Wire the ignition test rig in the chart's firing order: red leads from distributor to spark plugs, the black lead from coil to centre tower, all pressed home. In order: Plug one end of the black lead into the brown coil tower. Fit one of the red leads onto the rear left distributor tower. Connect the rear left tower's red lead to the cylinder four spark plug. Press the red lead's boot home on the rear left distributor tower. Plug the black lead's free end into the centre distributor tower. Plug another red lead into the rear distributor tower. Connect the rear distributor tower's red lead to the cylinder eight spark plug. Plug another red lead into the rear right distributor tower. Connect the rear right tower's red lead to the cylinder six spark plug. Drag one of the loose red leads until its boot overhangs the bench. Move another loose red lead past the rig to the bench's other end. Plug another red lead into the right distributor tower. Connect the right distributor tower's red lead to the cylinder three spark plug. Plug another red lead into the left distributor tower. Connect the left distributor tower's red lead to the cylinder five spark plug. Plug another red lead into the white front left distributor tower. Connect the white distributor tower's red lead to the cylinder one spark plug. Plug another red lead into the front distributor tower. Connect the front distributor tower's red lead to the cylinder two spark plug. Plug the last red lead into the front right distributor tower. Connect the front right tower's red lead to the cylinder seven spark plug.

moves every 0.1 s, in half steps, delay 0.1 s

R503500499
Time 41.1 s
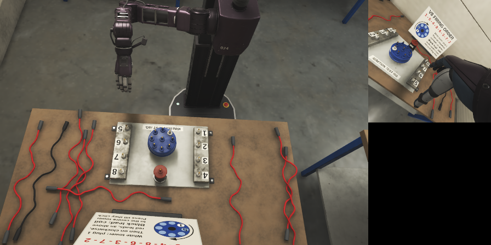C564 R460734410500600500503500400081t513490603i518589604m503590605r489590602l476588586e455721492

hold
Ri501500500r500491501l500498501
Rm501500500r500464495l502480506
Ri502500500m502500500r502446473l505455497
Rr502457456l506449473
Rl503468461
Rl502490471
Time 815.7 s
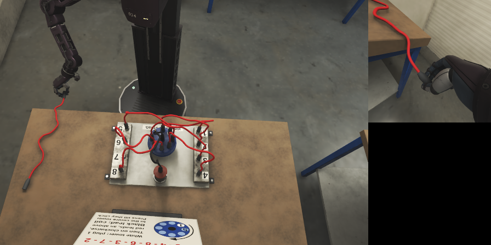C564 R364819440504596474408493461014t513525604i520553605m505550605r492536547l482535543e365733506

hold
R502500496
hold
hold
hold
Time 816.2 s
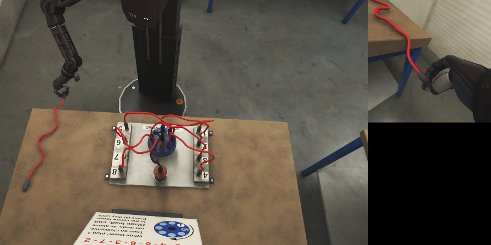C564 R364819439504596474408493461014t512525604i520552605m505549605r492536547l482535543e365733506

hold
hold
hold
hold
hold
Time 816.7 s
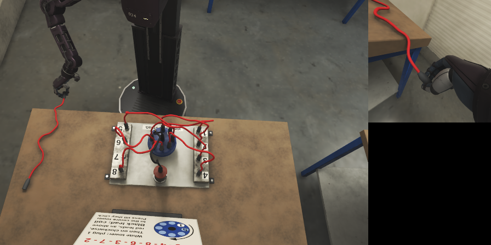C564 R364819439504596474408493461014t512525604i520552605m505549605r492536547l482535543e365733506

hold
hold
hold
hold
hold
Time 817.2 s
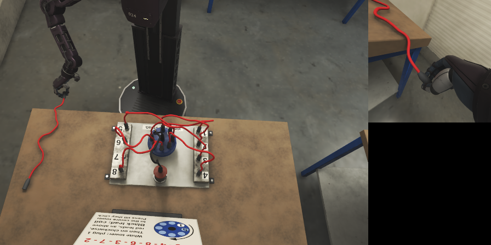C564 R364819439504596474408493461014t512525604i520552605m505549605r492536547l482535543e365733506

Rt501507499i500498500m500496499
Rt500501500i500499500m500499500
Rt500498500i500502500m500502500
Rt500496500i500504500m500504500
Rt500492499i500510500m500513499r500500501l500500501
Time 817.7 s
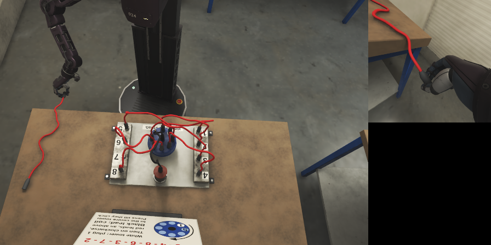C564 R364819439504596474408493461017t513523605i520554605m505551606r492536547l482535543e365733506

Rr500500503l500498504
Rt500496500i500505500m500508500r500499504l500499503
Rr500498506l501498504
R501484503l501499503
R499456508
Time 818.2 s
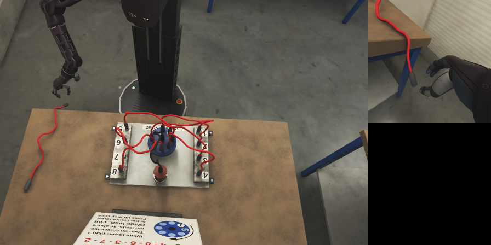C564 R364819439504596474408493461034t512516605i520562605m505563605r492535553l482533547e365733506

R494438513507498499500r500500502
R485438513520494496500l500500501
R476454513528490491500l500500501
R468468512534488487500l500500501
R465482509537486486500
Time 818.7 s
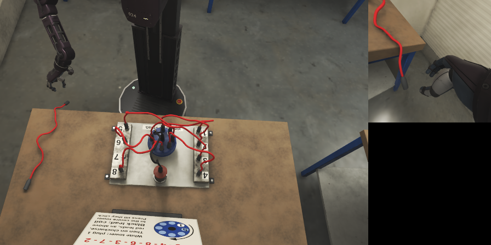C564 R361806443508599487410502457034t512516605i520562605m505563605r492534555l482533550e360722509

R465492504537484486500
R467504496535484485500
R471516487535482485500
R477526479533482484500e508516440
R478530475534482483500
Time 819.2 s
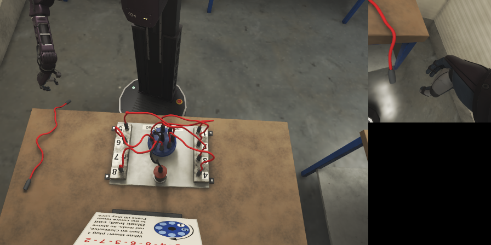C564 R352808443521595523419530449034t512516605i520562605m505563605r492534555l482533550e359719500

R485530476532482482500
R497536477531480481500
R506532483525484483500
R508520488516490490500
R506510496
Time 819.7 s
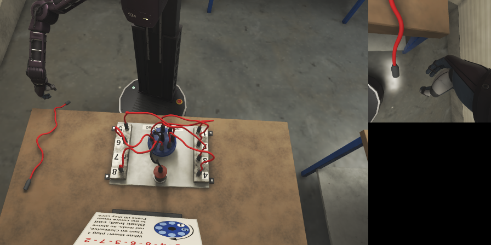C564 R351815438530583547432553449034t512516605i520562605m505563605r492534555l482533550e365726484

R504504502502498501500
R500502504
R501500503
hold
hold
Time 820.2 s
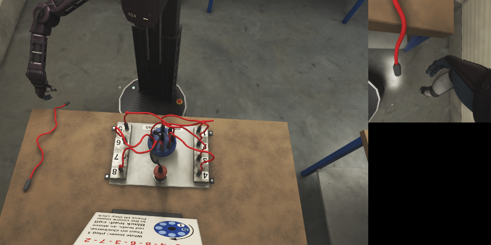C564 R351816438529583548433553449034t512516605i520562605m505563605r492534555l482533550e365727483

hold
hold
R503498503
hold
hold
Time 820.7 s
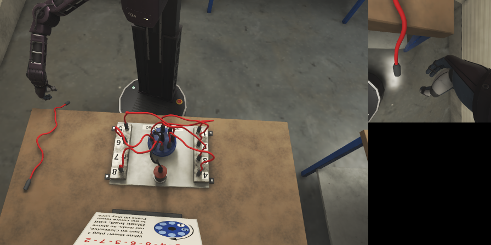C564 R351816439529583548433553449034t512516605i520562605m505563605r492534555l482533550e365727484

hold
R532520488495502498500
R560538474491502496500
R569544470491502496500
R556538473492502499500
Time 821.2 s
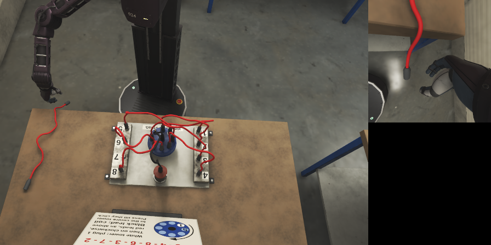C564 R358821436531584545433553447034t512516605i520562605m505563605r492534555l482533550e367730483

R543530478
R534520483
R522510490
R511506496
hold
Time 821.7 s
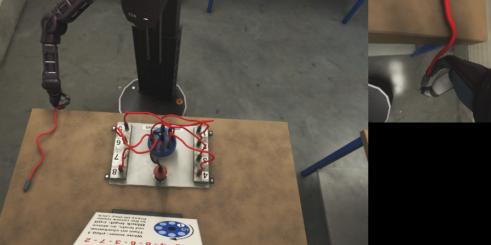C564 R367826431532585542433552446034t512516605i520562605m505563605r492534555l482533550e372735479

R501502503
hold
hold
hold
R502504501501502498500
R502508501503500499500
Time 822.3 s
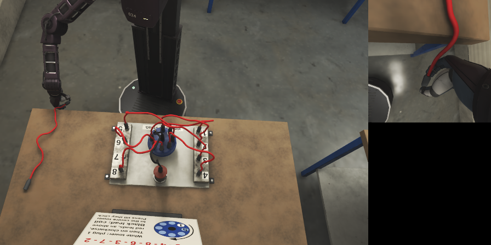C564 R367827431532585542433552446034t512516605i520562605m505563605r492534555l482533550e372735479

R502506501503500499500
R501502498
hold
hold
hold
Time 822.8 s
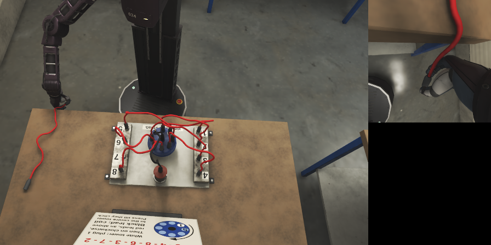C564 R366828431533584543434553447034t512516605i520562605m505563605r492534555l482533550e374736477

Rt501513500i498493501m498490501
Rt502517500m498492502
Ri499492501m498491501
Ri500492500m500489498
Rt500506499i500492500m500488497
Rt499509498i499492500m501488497
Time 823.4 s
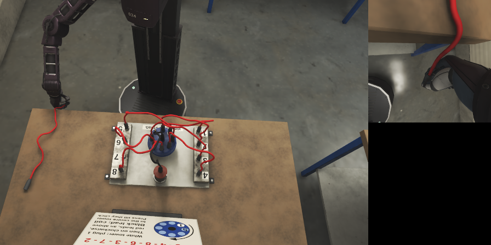C564 R366828431533584543434553447013t514529605i518555607m503554607r492534555l482533550e374736477

Rt499515495i499492499m501487495
Rt499519493i499488497m501487494
Rt498521492
Rt498523491
hold
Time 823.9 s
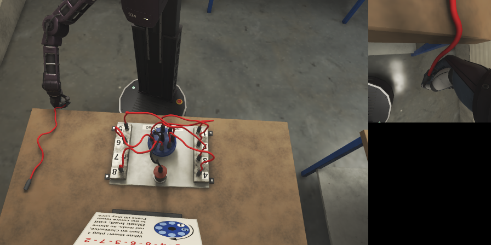C564 R366828431533584543434553447010t514528606i519551607m503549607r492534555l482533550e374736477

hold
hold
hold
hold
hold
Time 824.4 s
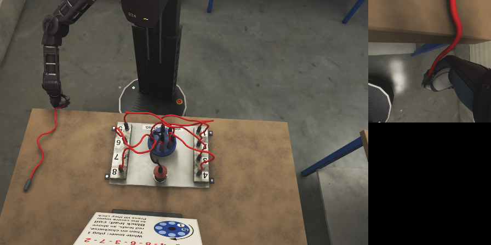C564 R366828431533584543434553447010t513528606i519551607m503550607r492534555l482533550e374736477

hold
Rt497506498m501488494
Rt498503500i499495499m501494498
Rt500501500i500501500m500501500
Rt501501499i500505500m500504500
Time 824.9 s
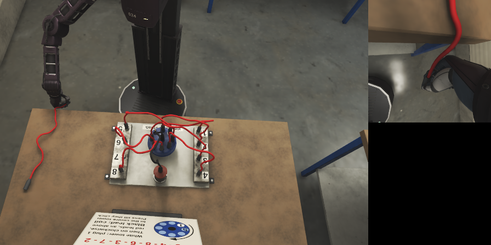C564 R366828431533584543434553447013t511524606i518550607m503549607r492534555l482533550e374736477

Rt501499499i500507500m499506500
Rt501492499i500514499m500511499
Rt500490499i500511499m501511499
Rt500494499i501505498m502506498
Rt500498499i501499499m502501499
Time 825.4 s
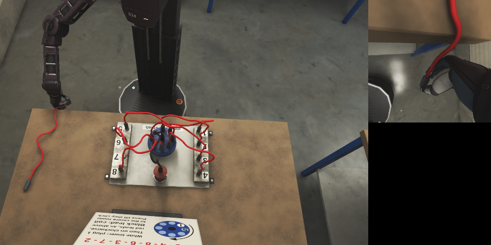C564 R366828431533584543434553447032t513518605i518563606m503561606r492534555l482533550e374736477

Rt500501500
Rt500501500m501499500
hold
hold
hold
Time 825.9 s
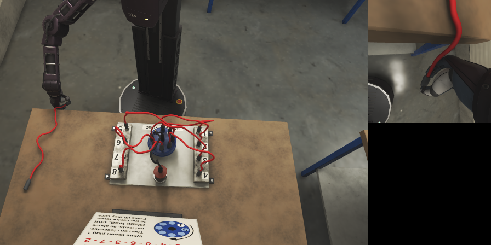C564 R366828431533584543434553447031t513518605i519561606m505561605r492534555l482533550e374736477

Ri501499500
hold
R504500502
R506504501501502498500
R508506501
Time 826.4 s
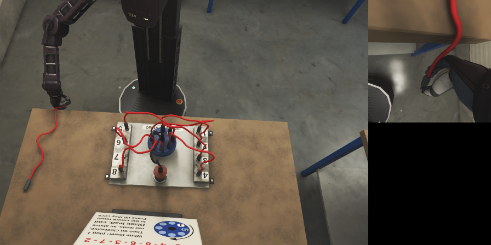C564 R367829431533584543434553448030t513518605i520560605m505561605r492534555l482533550e374737477

hold
hold
hold
Rt501510500i497491500m498490500
Rt501515500i498493501m498492502
Ri499492500m499491501
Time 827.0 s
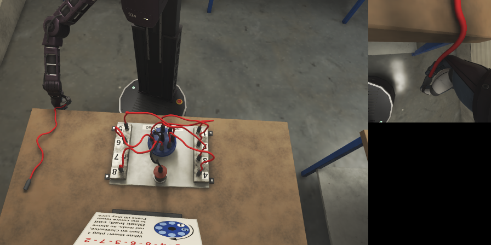C564 R367829431534584543434554448017t513525605i518555606m503554606r492534555l482533550e374737477

Ri499492500m500492499
Rt500510499i499491499m501488497
Rt500515496m501488496
Rt500521493i499489497
Rt500523492i499489497
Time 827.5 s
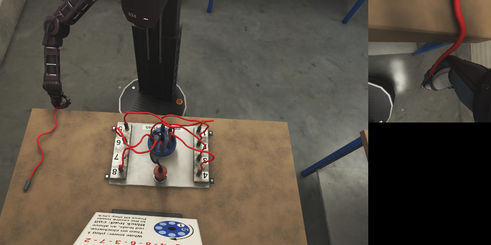C564 R367829431534584543434554448010t514527606i518550607m503550607r492534555l482533550e374737477

Rt499524491
Rt498525490m500490496
hold
hold
hold
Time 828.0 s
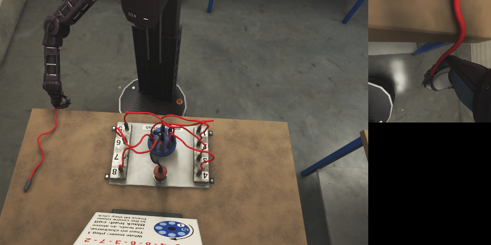C564 R367829431534584543434554448010t513529606i518551607m502552608r492534555l482533550e374737477

hold
R502474501488500503500
R501450503474498508500
R501438507465498510500
R505440509463498510500
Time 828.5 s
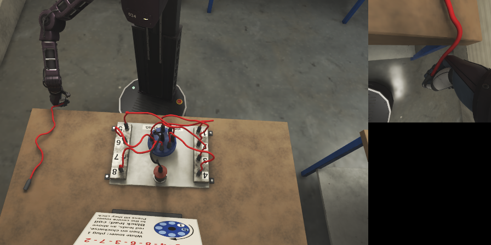C564 R367822431529590531432543440009t512530605i518551607m502553609r492534555l482533550e367731486

R506442507464496508500e464458565
R505444504463496510500e471462559
R505444504463496510500
R503438503463494510500
R500422504468492508500
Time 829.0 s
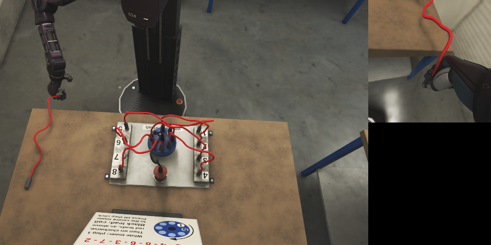C564 R367809431522597504432519429009t511530605i518551607m502553609r492534555l482533550e361724499

R497408503474492504500
R488398497484490502500
R475396491493490501500
R455402482504490502500
R438414476513490499500
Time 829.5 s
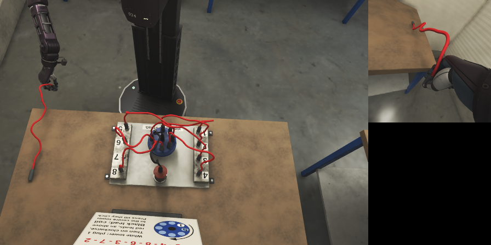C564 R363786430519598491437505422009t511530605i518551607m502553609r492534555l482533550e356711510

R423424472521490503500
R422438469523490504500
R450462480514492502500
R482484492506496501500
hold
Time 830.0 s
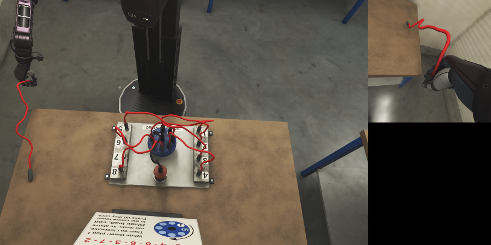C564 R347771425518598506443515419009t511530605i518551607m502553609r492534555l482533550e355705506

hold
hold
hold
hold
hold
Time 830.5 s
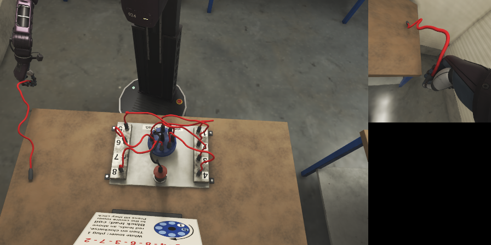C564 R347771425517598506443515419009t511530605i518551607m502553609r492534555l482533550e355705506

B499502500
B498509500
B495518501
B493526501
B491534501
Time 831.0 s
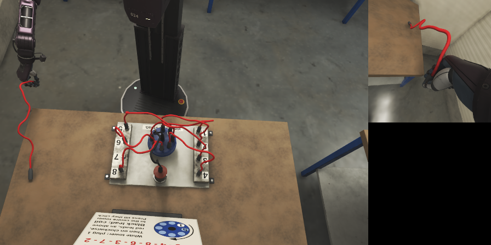C564 R354772424518598506443516419009t511530605i518551607m502553609r492534555l482533550e362705506

B489541501
B487548502
B485554502
B484560502
B483563502
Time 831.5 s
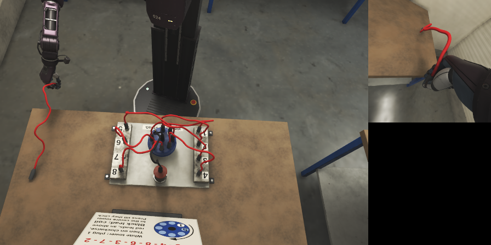C564 R378772423518598506443516419009t511530605i518551607m502553609r492534555l482533550e382705505

B482566502
B481569502
R502498501 B481570502
B481569502
B481569502
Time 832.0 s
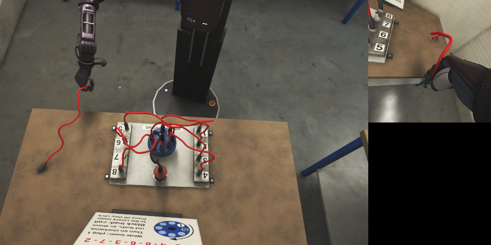C564 R416771422517598507444515419009t511530605i518550607m502553609r492534555l482533550e419705503

B482565502
B483563502
B484559502
B486554502
B487547502
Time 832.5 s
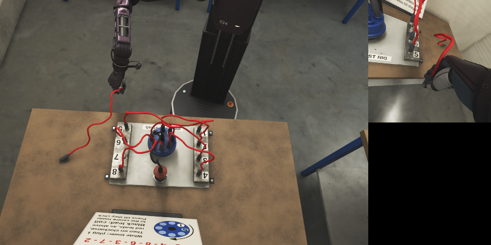C564 R452771421517598507445515418009t511530605i518550607m502553609r492534555l482533550e454705502

B489540501
B491533501
B493525501
B495516501
B498508500
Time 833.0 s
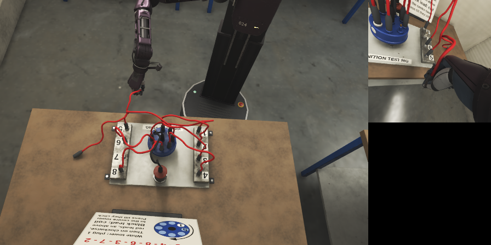C564 R471771420517598507445515418009t511530605i518550607m502553609r492534555l482533550e475705501

hold
hold
hold
hold
hold
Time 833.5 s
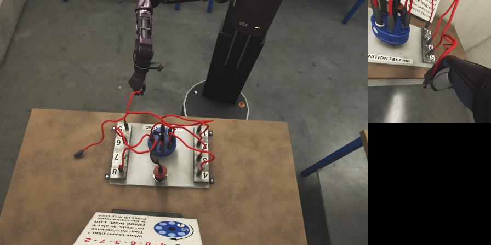C564 R472771420517598507445515418009t511530605i518550607m502553609r492534555l482533550e477705501

hold
hold
R522470486487502501500
R544440471474504499500
R556424464465506500500
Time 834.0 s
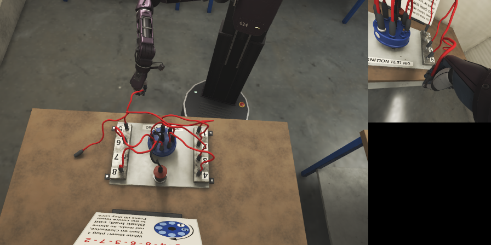C564 R474768418517598501444511418009t511530605i518550607m502553609r492534555l482533550e477705502

R555428466463510499500
R553432460466514498500
R551438451470516498500
R535464432483518499500
R516494417493520501500
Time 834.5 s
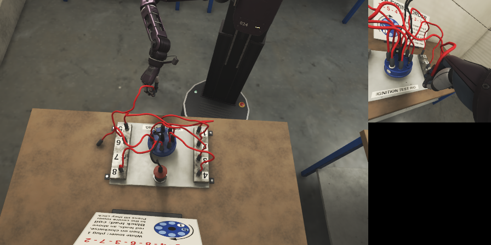C564 R487751405517594472434489425009t511530605i518550607m502553609r492534555l482533550e477705500

R493532413498520499500
R479552425500518500500
R482544457
R493520486499504502500
hold
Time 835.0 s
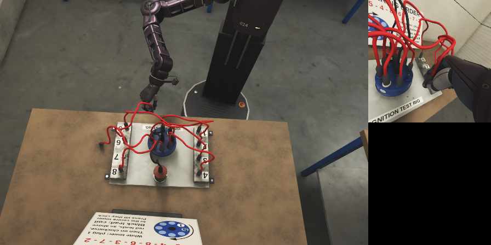C564 R484759390514594470426490433009t511530605i518550607m502553609r492534555l482533550e481714486

R503498503
hold
hold
hold
R514506460499504502500e514510460
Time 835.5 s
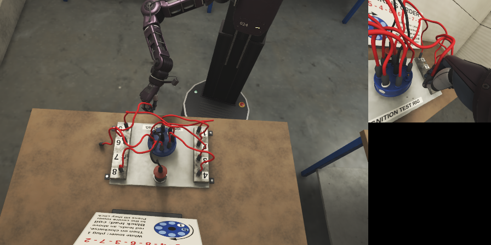C564 R484759390514594469426489434009t511530605i518550607m502553609r492534555l482533550e481714486

R524514423497506501500e531524422
R529522412497506501500e538528416
R527524431
R520518461499504502500
R511508485
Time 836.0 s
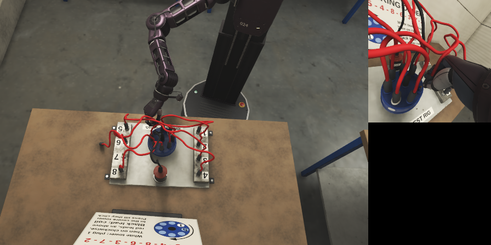C564 R489763374512594468424488436009t511530605i518550607m502553609r492534555l482533550e488719472

R503502499
R502502501
hold
hold
hold
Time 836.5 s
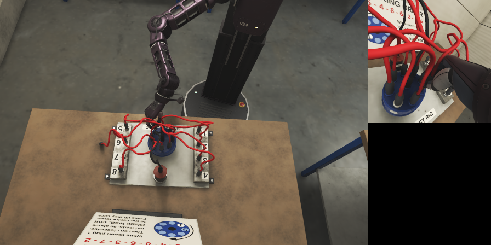C564 R490764373511594468423488437009t511530605i518550607m502553609r492534555l482533550e489720469

hold
R502510501
R503522499
R503526499
R502520501
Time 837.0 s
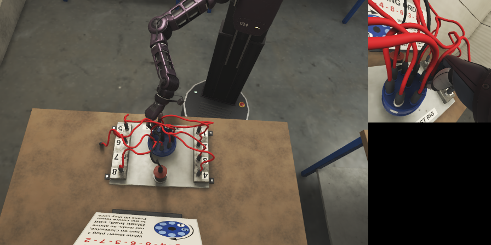C564 R490768373512594468423488437009t511530605i518550607m502553609r492534555l482533550e490722469

R502514501
R504510502
R504506502
hold
R502502501
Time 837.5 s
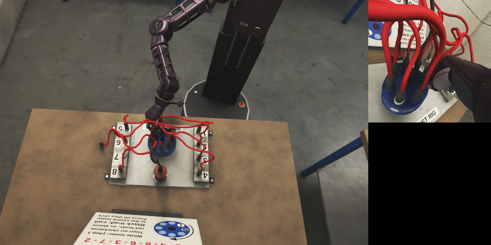C564 R490770373511594468423488437009t511530605i518551607m502553609r492534555l482533550e491723469

R500502500
hold
hold
hold
R502500501501498494500
R502502501500498489500
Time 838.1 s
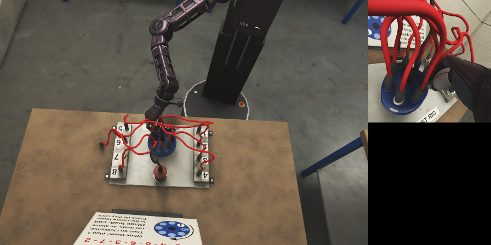C564 R490771373511594468423488437009t511530605i518550607m502553609r492534555l482533550e491723469

R502508501500500489500
R502516501
R504522500
R507524499
R507520499
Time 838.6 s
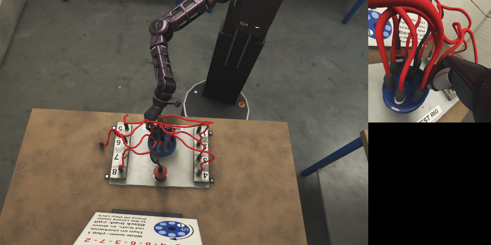C564 R490773373517593468423492437009t511530605i518550607m502554609r492534555l482533550e491724469

R504518500
hold
Rt499504499
Rt499506498
R504510500t500504499i499495499m501493498
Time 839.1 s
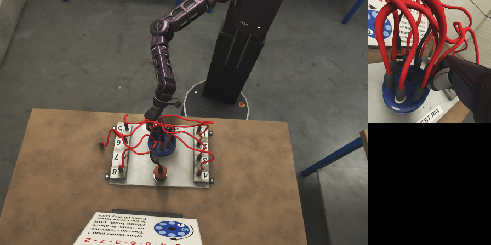C564 R490773373517593467423492437010t510529605i518549607m502553608r492534555l482533550e491724469

R508500501502500501500t500502500i500502501m500501501
R508496501t500501499i500504500m499504500
R506496501500500500500t500498499i499506500m499505500
Rt501492499i499509498m500508498
R505498502t502491499i501508498m502505498
